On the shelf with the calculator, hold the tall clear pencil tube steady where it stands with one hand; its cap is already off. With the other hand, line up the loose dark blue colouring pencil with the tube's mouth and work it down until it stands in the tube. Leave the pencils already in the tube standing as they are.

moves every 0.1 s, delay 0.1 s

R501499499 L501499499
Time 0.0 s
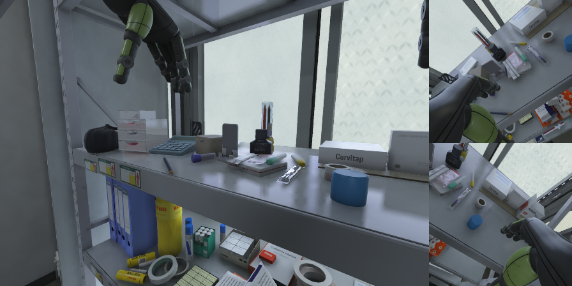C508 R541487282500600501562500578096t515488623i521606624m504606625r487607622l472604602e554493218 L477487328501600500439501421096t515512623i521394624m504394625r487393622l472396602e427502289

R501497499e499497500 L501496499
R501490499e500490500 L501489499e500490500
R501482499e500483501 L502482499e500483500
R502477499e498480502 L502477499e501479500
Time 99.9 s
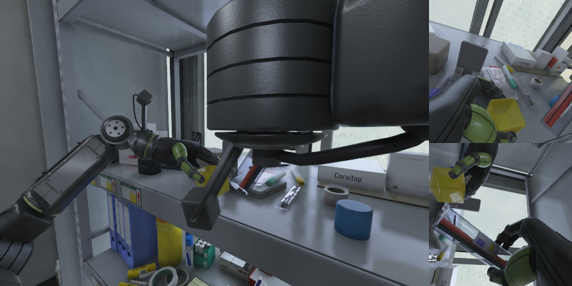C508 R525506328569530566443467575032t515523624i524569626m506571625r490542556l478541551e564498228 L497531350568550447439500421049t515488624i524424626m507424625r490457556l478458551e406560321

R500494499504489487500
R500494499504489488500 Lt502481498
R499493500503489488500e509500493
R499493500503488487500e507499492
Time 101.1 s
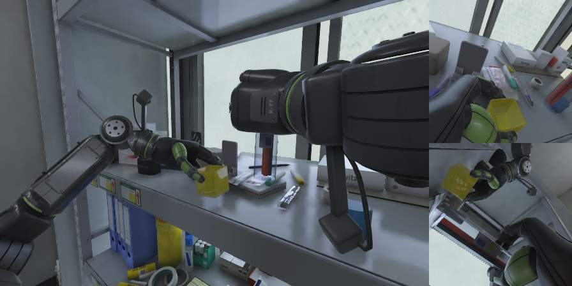C508 R523499331540492591408498540032t515523624i524569626m506571625r490542556l478541551e577500221 L497531350568550447439500421049t516488625i524424626m507424625r490457556l478458551e406560321

hold
L502499498t500480497m499511496
L508500494501500502500e501495500
L514501489502500504500e503491501
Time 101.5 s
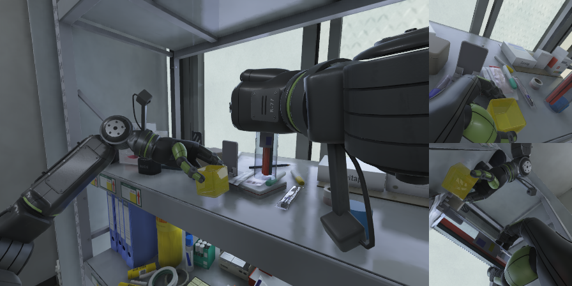C508 R523498331540492591408498540032t515523624i524569626m506571625r490542556l478541551e577500221 L498531350568550447439500421049t516488625i524424626m507424625r490457556l478458551e406560321

L517501485503500504500
L519501484503501504500
L520500484502501504500
L520501485501500503500
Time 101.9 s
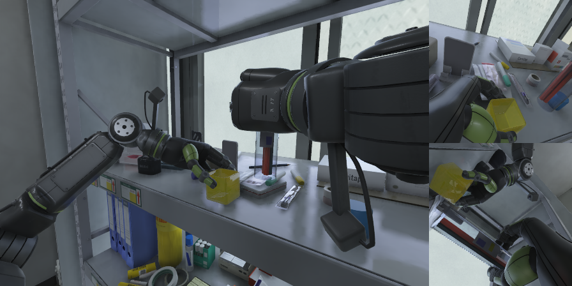C508 R523498331540492591408498540032t515523624i524569626m506571625r490542556l478541551e576500221 L504532345565556448438499421049t516488625i523424626m506424625r490457556l478458551e408556323

L519500484
L519499483
L519499483
Rt502510498i498493498r500501500l500501500 L518499484
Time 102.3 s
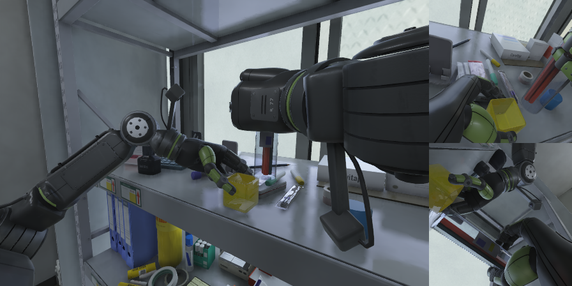C508 R523498331540492591408498540032t515523624i524569626m506571625r490542556l478541551e576500221 L513533338563558449438498421049t516488625i523424626m506424625r490457556l478458551e411553324

L517499485
L514499487
R500499498 L508498491
Lt499481497m500510497
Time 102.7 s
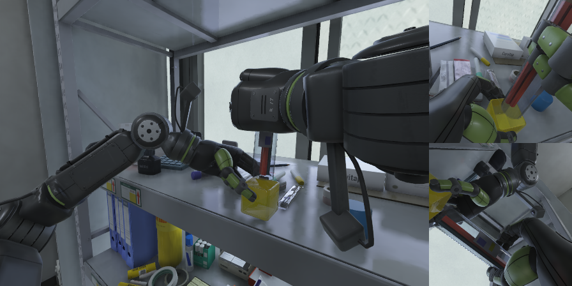C508 R523498331540492591408498540032t516523624i523569625m506570625r490543556l478542551e576500221 L520533333563558449438498421049t516488625i523424626m506424625r490457556l478458551e414551326

hold
hold
hold
L500500499500500501500
